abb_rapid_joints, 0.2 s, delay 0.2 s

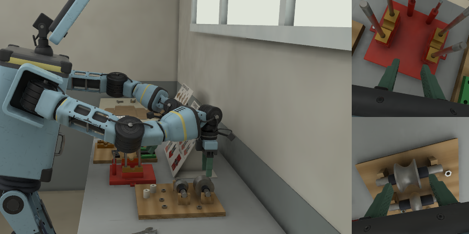R joints 77 28 -44 56 52 -103 23, 601 -344 123, -1 -1 -100, -15 -99 1, 66. L joints 99 -5 -108 46 -57 95 -131, 459 -20 114, -49 -1 -87, -2 100 0, 40. Torso joints 500. Base. Camera 70 -1742 648, 27 94 -22, 96 -27 3
T_ROB_R: MoveAbsJ [76.7,28.4,-44.1,55.6,51.9,-103.1,22.7], vmax, fine, tool0;
T_ROB_R: g_MoveTo 66.0;
T_ROB_L: MoveAbsJ [98.8,-5.3,-107.8,45.7,-56.7,94.5,-130.8], vmax, fine, tool0;
T_ROB_L: g_MoveTo 39.9;
Set_torso [500.5];
Set_base [0.0,0.0,0.0];

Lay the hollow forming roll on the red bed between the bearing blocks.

T_ROB_R: MoveAbsJ [76.7,28.4,-44.1,55.5,51.9,-103.0,22.6], vmax, fine, tool0;
T_ROB_L: MoveAbsJ [99.6,10.1,-109.4,51.2,-55.4,91.6,-129.6], vmax, fine, tool0;
Set_base [0.0,0.1,0.0];
